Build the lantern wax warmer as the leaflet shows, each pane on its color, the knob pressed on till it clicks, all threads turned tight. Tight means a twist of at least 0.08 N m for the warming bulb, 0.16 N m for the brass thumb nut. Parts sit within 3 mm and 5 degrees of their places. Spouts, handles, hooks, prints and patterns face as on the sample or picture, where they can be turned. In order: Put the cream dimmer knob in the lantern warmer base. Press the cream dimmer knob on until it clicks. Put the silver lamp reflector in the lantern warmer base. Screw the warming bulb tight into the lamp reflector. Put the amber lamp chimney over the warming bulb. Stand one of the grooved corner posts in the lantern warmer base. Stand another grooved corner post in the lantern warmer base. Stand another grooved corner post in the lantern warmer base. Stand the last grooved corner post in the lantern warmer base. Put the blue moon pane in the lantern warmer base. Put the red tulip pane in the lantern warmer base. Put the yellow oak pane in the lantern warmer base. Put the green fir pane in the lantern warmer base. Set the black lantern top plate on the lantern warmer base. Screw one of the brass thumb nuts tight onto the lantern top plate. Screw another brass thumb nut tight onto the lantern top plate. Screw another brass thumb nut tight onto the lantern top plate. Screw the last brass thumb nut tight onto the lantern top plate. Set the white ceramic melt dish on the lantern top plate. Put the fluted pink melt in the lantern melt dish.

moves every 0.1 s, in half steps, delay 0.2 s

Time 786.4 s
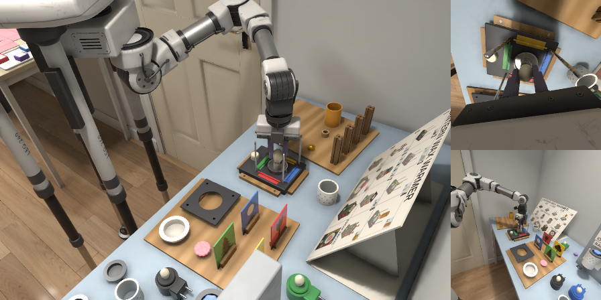C541 R526671431500600500598500480026e506595518

R501502502499614498500
R501502502500614500500
R501502502500614500500
R501502502500614497500e504526505
R501502502500614497500
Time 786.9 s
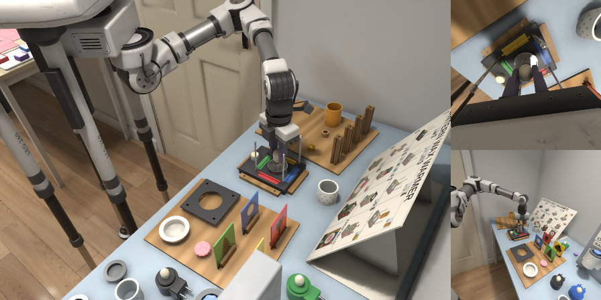C541 R526671431500600500546500411026e506599519

R501502502500614500500
R501502502500614500500
R501502502502614499500
R501502502502614499500
R501502502502614499500
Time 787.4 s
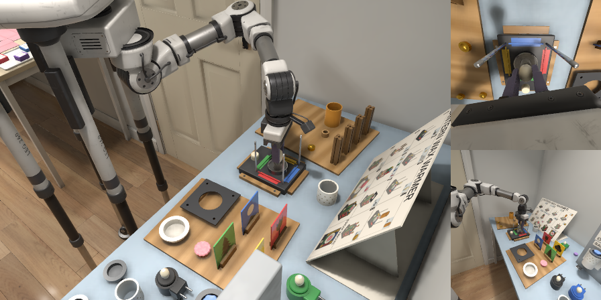C541 R526672431500600499450500414026e507605520

R501502502500614500500
R501502502500614500500
R501502502502614499500
R501502502502614499500
R501502502502614499500
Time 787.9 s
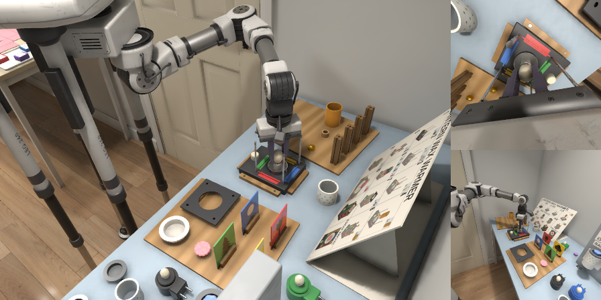C541 R526672431500600499401500486026e508608520

R501502502499614498500e502520499
R501502502499614498500
R501502502500614500500
R501502502502614499500
R503502500502614499500
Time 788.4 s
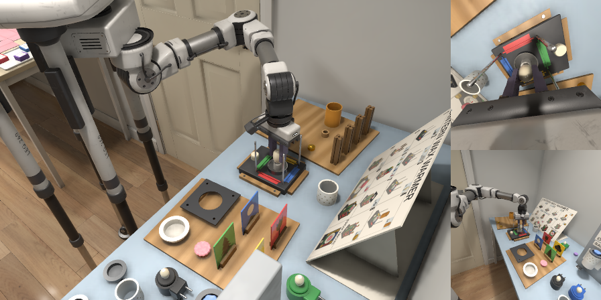C541 R526672431500600499443501582026e508612520

R503500500502614499500
R501500502500614500500
R501500502499614498500
R501500502500614497500
R503502500502606499511
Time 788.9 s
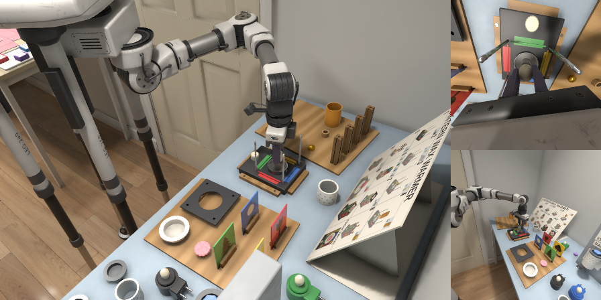C541 R526672431500600500539500592026e508614520

R503500500502568499500
R503500500500528500500
hold
R500500500
hold
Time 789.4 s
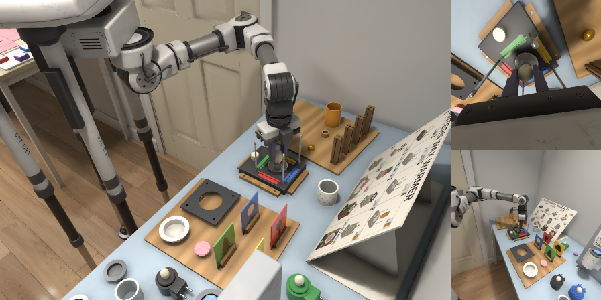C541 R526672431500600500589500545029e508615520

hold
hold
R500500500500456500500e500502500
R500500500500410500500
R500500500500388500500
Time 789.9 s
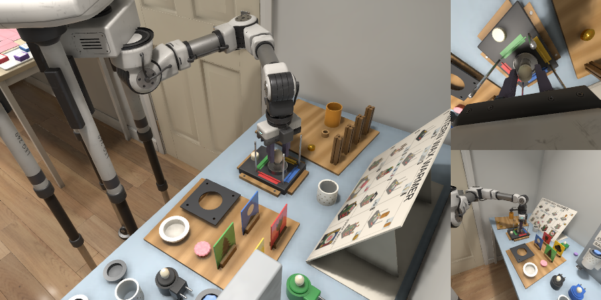C541 R526672431500600500589500546037e508615520

R500500500500386500500
R500500500500386500500e500496500
R500500500500386500500
R500500500500386500500
R500500500498386501500
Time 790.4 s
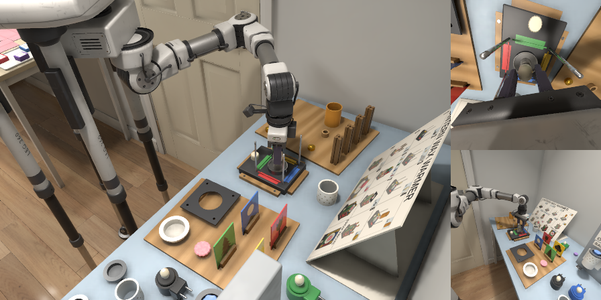C541 R526672431501600500511500599037e508614520

R500500500498386501500
R500500500500386500500
R500500500500386500500
R500500500500386500500e500494497
R500500500498386501500
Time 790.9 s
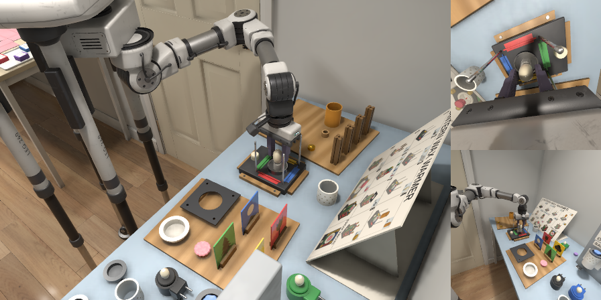C541 R526672431501600500422501563037e508611520

R499500498498386501500
R500500500500386500500
R500500500500386500500
R500500500500386500500
R500500500500386500500
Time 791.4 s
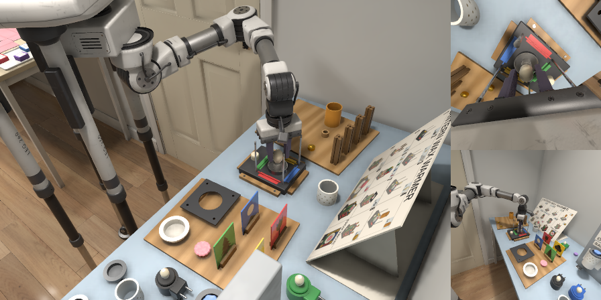C541 R526672431501600500405501468037e508608520

R500500500500388500500
R500500500500386500500e499492498
R500500500498386501500
R500500500498386501500
R500500500500386500500
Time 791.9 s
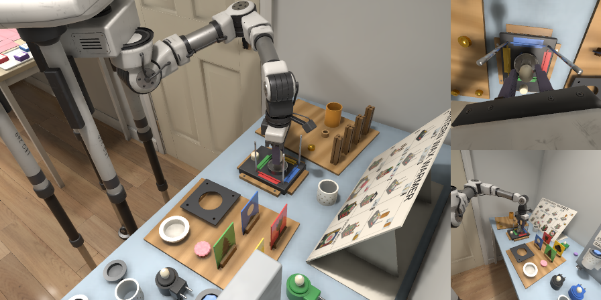C541 R526672431501600500476500403037e507605519

R498500501500394500500
R500500500500432500500
R500500500500472500500
hold
R500500500500500500496
